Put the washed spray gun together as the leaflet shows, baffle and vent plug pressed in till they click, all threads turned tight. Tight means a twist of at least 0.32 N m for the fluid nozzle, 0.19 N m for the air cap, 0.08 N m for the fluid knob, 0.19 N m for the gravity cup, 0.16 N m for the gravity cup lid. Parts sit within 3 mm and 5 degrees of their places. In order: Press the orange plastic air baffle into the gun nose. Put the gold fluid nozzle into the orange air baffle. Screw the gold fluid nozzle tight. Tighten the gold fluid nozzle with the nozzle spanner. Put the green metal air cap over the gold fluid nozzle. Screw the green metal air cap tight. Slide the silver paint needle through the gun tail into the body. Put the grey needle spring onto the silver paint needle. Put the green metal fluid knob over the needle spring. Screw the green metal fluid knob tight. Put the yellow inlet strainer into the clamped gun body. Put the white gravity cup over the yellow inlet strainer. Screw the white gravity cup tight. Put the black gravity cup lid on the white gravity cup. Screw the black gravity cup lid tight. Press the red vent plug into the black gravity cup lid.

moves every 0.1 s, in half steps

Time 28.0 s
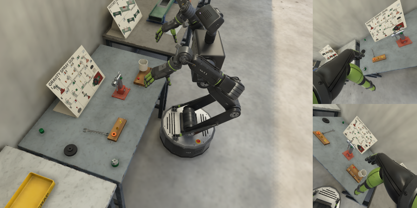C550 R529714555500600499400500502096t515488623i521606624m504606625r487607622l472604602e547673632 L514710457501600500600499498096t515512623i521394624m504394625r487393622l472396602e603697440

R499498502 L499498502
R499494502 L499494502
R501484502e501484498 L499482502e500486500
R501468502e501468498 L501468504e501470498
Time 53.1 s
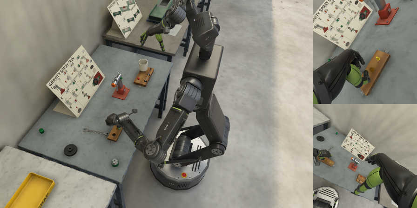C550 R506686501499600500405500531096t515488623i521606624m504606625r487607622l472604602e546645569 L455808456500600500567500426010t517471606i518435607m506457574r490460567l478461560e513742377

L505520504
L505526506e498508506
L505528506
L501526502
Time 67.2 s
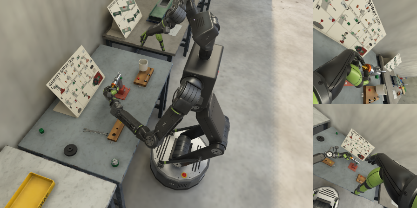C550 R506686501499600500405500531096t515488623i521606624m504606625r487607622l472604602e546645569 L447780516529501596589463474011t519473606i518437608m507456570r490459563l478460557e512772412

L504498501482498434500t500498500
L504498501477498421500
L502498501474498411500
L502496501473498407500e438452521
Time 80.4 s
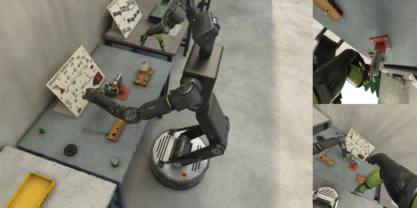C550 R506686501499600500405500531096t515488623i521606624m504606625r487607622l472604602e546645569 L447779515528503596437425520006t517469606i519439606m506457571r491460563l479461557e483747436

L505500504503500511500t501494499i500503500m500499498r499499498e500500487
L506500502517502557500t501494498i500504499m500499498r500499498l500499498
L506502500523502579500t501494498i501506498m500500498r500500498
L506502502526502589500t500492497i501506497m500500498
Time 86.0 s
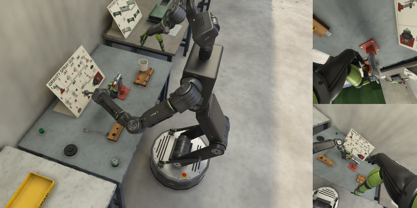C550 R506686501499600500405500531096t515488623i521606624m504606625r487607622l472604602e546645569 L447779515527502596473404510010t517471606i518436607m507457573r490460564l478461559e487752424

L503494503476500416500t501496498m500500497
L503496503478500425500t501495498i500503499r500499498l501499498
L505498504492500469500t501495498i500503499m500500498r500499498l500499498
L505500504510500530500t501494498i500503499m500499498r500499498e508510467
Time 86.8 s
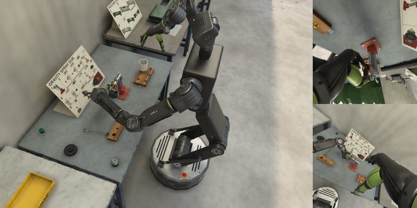C550 R506686501499600500405500531096t515488623i521606624m504606625r487607622l472604602e546645569 L447779515528502596483402507006t518468606i518439607m507456567r490459560l478460554e488752421

L505504504527502595500t500491496r500499499l500499499
L503504503527502595500t500490496i502508496m500499498r500499498l500499499
L503504503527502595500t500489495i502508495l500500499e553538461
L503502503527502595500i502509495
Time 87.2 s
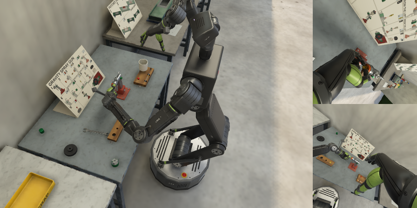C550 R506686501499600500405500531096t515488623i521606624m504606625r487607622l472604602e546645569 L447779515528501596550414487006t518468606i519439607m507455565r490458558l478459553e499760410

L501502504526502591500t500493497i501506497
L501502504523500579500t500498499i500502499
L501502504519498570500t500502500i499499500r500500501
L501502504515498556500t500504501i500497500e556554543
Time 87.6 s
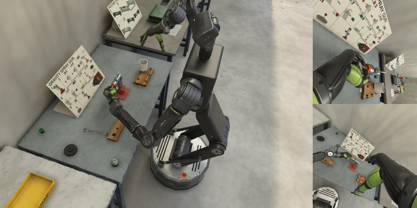C550 R506686501500600500405500531096t515488623i521606624m504606625r487607622l472604602e546645569 L447779516529501596588460474006t519468606i518439607m507455565r490458558l478459553e510770411

L501502502509498532500i500497500
Lt500502500i500498500
hold
L502498501t499501500
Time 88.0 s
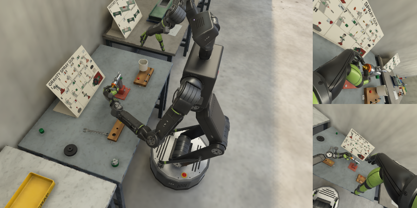C550 R506686501500600500405500531096t515488623i521606624m504606625r487607622l472604602e546645569 L446780516528501596593474473010t519471606i518436607m507455565r490458559l478459553e515775416

L502496501496500491500t499501501
L504496501489500466500e464466467
L504496501485500446500
L504496501480498432500
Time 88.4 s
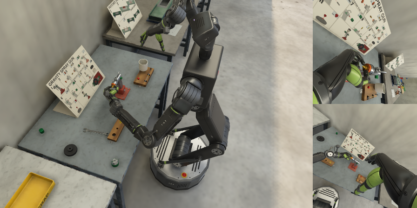C550 R506686501499600500405500531096t515488623i521606624m504606625r487607622l472604602e546645569 L447780516529501596587457475010t518471606i518436607m507455565r490458559l478459553e509769411

L504496501478498419500
L504496501474498409500
L504496501473498407500t501501500
L503494503473498407500
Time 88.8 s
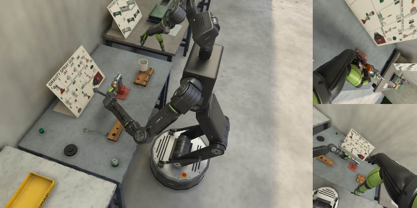C550 R506686501499600500405500531096t515488623i521606624m504606625r487607622l472604602e546645569 L447780516528502596538408491011t518472606i518436607m507455565r490458559l478459553e497760412

L503494503473498407500i500499500m500500501l500500501
L504494501473500405500t499499500i499501500m500501509r500502507l501502507
L505494504475500405500t499495498i500505498m500501507r500502506l501501505
L503492503476500410500t500491497i501508497m500500501r500500501l501500501
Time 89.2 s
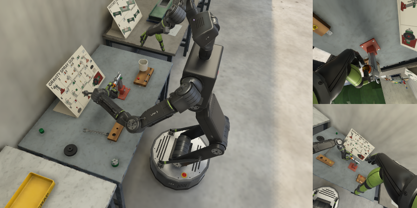C550 R506686501499600500405500531096t515488623i521606624m504606625r487607622l472604602e546645569 L447779515528502596470405511009t517471606i518437607m507456572r490460564l479461558e487752425

L503494503478500417500t501488495i502510495m500500497r500500497
L503496503481500430500m500500497r500500497l501500498
L503500503495500480500t502488495i501508497m500500497r500500497l500500498
L505502504512500539500t502488495m500500497l500500498e511514455
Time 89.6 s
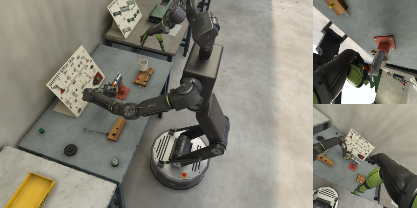C550 R506686501499600500405500531096t515488623i521606624m504606625r487607622l472604602e546645569 L447778516529503596432430522004t517468606i519441605m507456569r490460561l479460556e482746438

L506504502521500573500i502509496m500500497r500500497l500500498
L506504502525502584500t501488494m500500497r500499497l500499498
L505504504527504593500i502509495l500499498
L505504504527502595500
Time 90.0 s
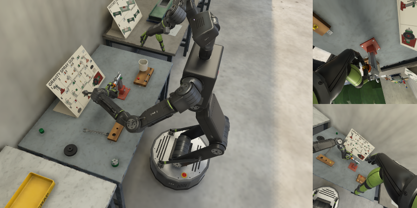C550 R506686501499600500405500531096t515488623i521606624m504606625r487607622l472604602e546645569 L447779515528502596487401506004t518467606i519441607m507456564r490459557l478459553e489753421

L503504505527502593500m500499499r499499499l500499498
L503504505527502593500
L503504505527502595500
L501504504526502597500r500499499e555542476
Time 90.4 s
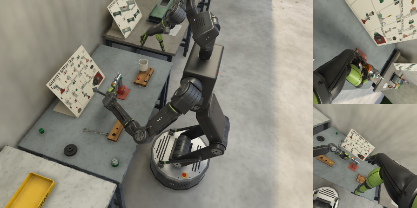C550 R506686501499600500405500531096t515488623i521606624m504606625r487607622l472604602e546645569 L447779515528501596552416486004t518467606i519441607m507455563r490458556l478458551e500761411

L501504504526502591500t500494497i501506497
L501502504521500577500t500499500i500501500r500501500
L500502506519500570500t500502500i500498500r500501501e558556536
L501502504510498538500t500505501i500496500e541542533
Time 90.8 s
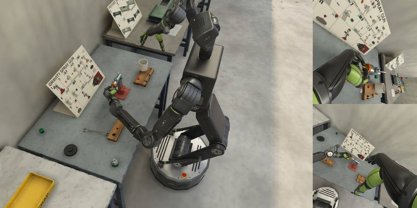C550 R506686501500600500405500531096t515488623i521606624m504606625r487607622l472604602e546645569 L447779516529502596589463473005t519468607i519441606m507455563r490458556l478458551e511771412

L503500503496498486500
L503498503485498450500t499502500
L506496502481498430500
L506494502478496417500t500501500
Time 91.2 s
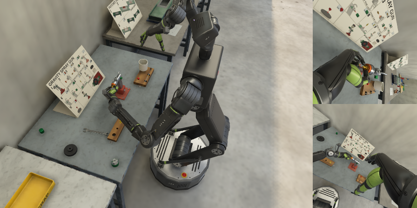C550 R506686501500600500405500531096t515488623i521606624m504606625r487607622l472604602e546645569 L447780516529502596575438478010t517471606i519437607m507455563r490458557l478458551e506767410

L504494501474496409500t501502500
L504496501473498407500
L503496503473498405500t501501500
L503494503473498405500t499500501i498500501m500501506r500501504l500501503
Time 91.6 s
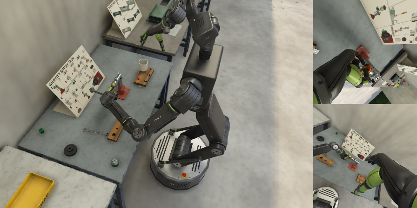C550 R506686501499600500405500531096t515488623i521606624m504606625r487607622l472604602e546645569 L447780516527502596518402497011t518472606i519437607m507455563r490458557l478458551e494759416

L503492503475500405500t499499500i499500500m499501511r500501509l501503509
L503494503475500405500t500494499i500504499m499501508r500501506l501502507
L503494503476500412500t500491497i501508497m500500499r500499500l501500501
L503494503478500419500t501488495i502510495m500500497r500500497
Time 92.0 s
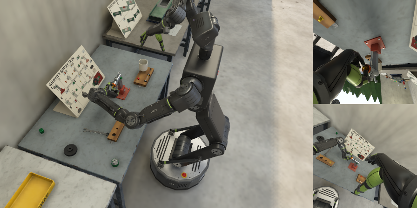C550 R506686501499600500405500531096t515488623i521606624m504606625r487607622l472604602e546645569 L447779516528503596452414516006t517470606i518440606m506457571r490459563l479461558e485751430

L503496503483500437500m500500497r500500497
L503498503500500494500t503487494i502510495m500500497r500500497l500500498
L503500503513500548500l500500498
L506502502522500575500m500500497r500499497l500499498
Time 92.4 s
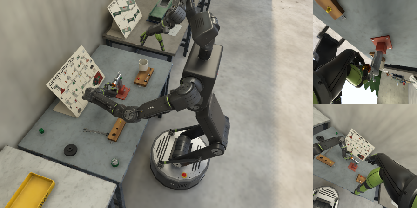C550 R506686501499600500405500531096t515488623i521606624m504606625r487607622l472604602e546645569 L447778515528503596444419519005t517468606i519439607m506456567r490459559l479460554e484749433

L504504501527502587500t501488494i502511495m500500497r500499497l500499498e535534423
L503504503527502593500
L503504505527502595500m500499498r500499498l500499498
L503502505527502595500
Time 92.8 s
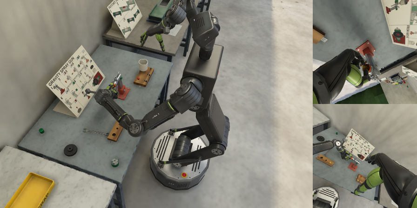C550 R506686501499600500405500531096t515488623i521606624m504606625r487607622l472604602e546645569 L447779515528502596498400503005t518469607i519440607m506456564r490458557l478459552e492757418

L501502504527502595500
L501502504528502596500
L501502504528502596500
L501500504524502588500
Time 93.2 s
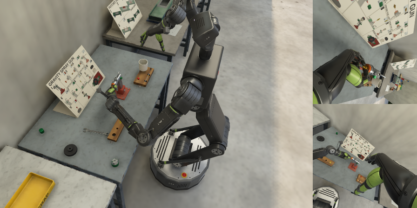C550 R506686501499600500405500531096t515488623i521606624m504606625r487607622l472604602e546645569 L447779515528501596562424483006t518468607i519440608m506455563r490458556l478458551e504766411

L501500504521500577500
L501500504518498568500
L501500502513498548500
L501500502507498521500
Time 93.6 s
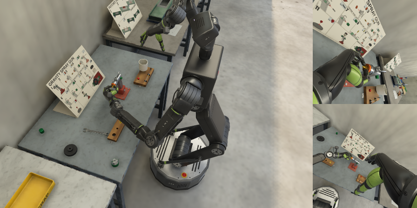C550 R506686501500600500405500531096t515488623i521606624m504606625r487607622l472604602e546645569 L446780516529502596592472473006t518468607i519439608m506455563r490458556l478458551e514774415

hold
hold
L501500504507500527500e529526542
L501500504515502554500
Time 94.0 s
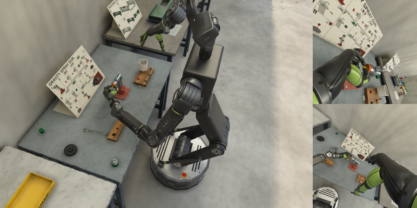C550 R506686501499600500405500531096t515488623i521606624m504606625r487607622l472604602e546645569 L446780516529502596594481472006t519468607i519440608m506455563r490458556l478458551e517777418

L501500504519500564500i501512493r499499500
L501500502514498546500
L501500502505498520500
L501502502500498506500
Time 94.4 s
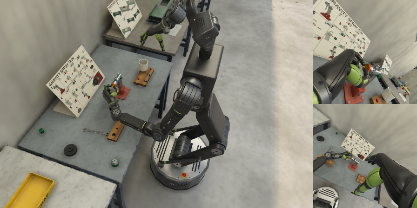C550 R506686501499600500405500531096t515488623i521606624m504606625r487607622l472604602e546645569 L446779516529501596595514471006t519468607i518440607m506455563r490457556l478458551e522781430

hold
hold
Lt499490495i502511494
L501502502498500493500t499495498i501505498
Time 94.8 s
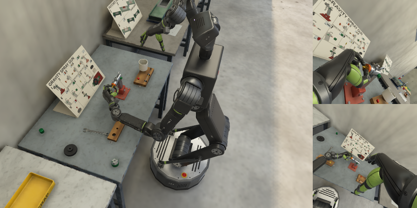C550 R506686501499600500405500531096t515488623i521606624m504606625r487607622l472604602e546645569 L446779516529501596595515472006t519468607i518440607m506455563r490457556l478458551e522781430

L503502503491500472500t500501500i500499500e484488454
L503502503485498450500t500503500i499497500
L503500503482498439500t500504501i499496500
L506496502483498437500t500503500
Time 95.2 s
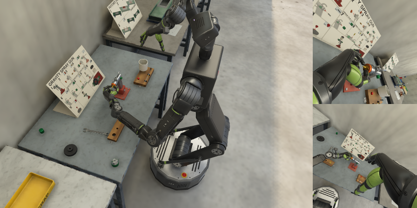C550 R506686501500600500405500531096t515488623i521606624m504606625r487607622l472604602e546645569 L446780516529501596593476472010t518471606i518436608m506455563r490457556l478458551e516776418

L506494502483498437500t501502501i500499500
L506494502483498437500
L506494502480498432500t501502501
L506496502476498416500
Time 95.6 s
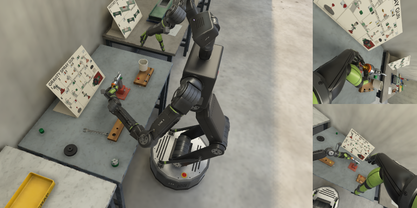C550 R506686501499600500405500531096t515488623i521606624m504606625r487607622l472604602e546645569 L447780516528501596570431480011t518471606i518436607m506455563r490457556l478458551e505765409

L504496501472498402500t501502501
L502494501470498395500
L503494503469498393500t499498500m500501511r501503510l501503509
L503492503471498392500t499496499i501503499m500501510r501503509l501503508
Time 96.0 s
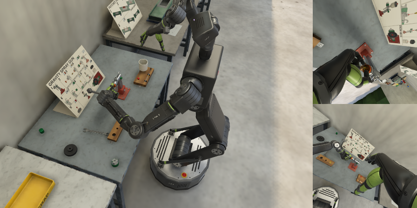C550 R506686501499600500405500531096t515488623i521606624m504606625r487607622l472604602e546645569 L447780515527502596511401499011t519472607i518436607m506456566r490458558l478460553e492756416

L503492503472500394500t499492497i501507497m500500504r500501504l501501503
L503494503474500403500t501489495i502510495m500500497r500500497l501500497
L503494503476500412500t501489495i501508496r500500497l501500497
L503498503492500464500t502487495i501508497m500500497r500500497l500500498
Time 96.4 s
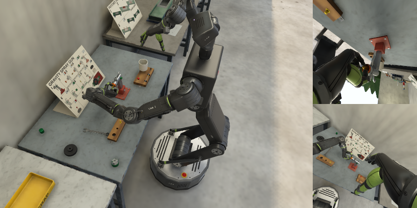C550 R506686501499600500405500531096t515488623i521606624m504606625r487607622l472604602e546645569 L447779516528503596440423520005t516469606i519441605m506457569r490460561l479461555e483748433

L505500504511502534500m500500497r500500497l500500498
L506502502523502579500i502509496m500500497l500499498e529528423
L505504504528502598500i502510496m500500497r500499498l500499498
L505504504530504605500r500499498
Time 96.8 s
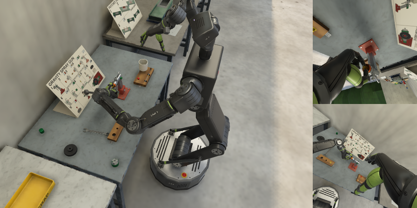C550 R506686500499600500405500531096t515488623i521606624m504606625r487607622l472604602e546645569 L447779515528503596494400505004t518468607i519441607m506457565r491459558l479460553e488752421

L503504505531504607500
L503504505531504609500t500488493i501509494m500499498r499499499l500499499
L502502507531502607500
L503502505529502600500
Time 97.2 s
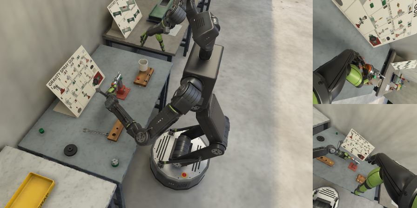C550 R506686501499600500405500531096t515488623i521606624m504606625r487607622l472604602e546645569 L447779515529502596566427482004t520468607i518441606m506456563r490459557l478459552e501762410

L501502504525502586500m500499500r500499499l500499499
L498498506521500573500
L498498506520500566500
L496498505520498566500e568566574
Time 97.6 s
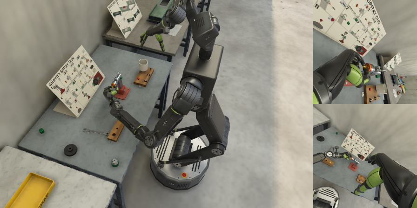C550 R506686501500600500405500531096t515488623i521606624m504606625r487607622l472604602e546645569 L447780516530502595592474472005t521468606i518441606m506455563r490458556l478458551e512772413

L497496503520498566500
L499496504518498566500t496489494i502510495r500499500
L499496504515498550500
hold
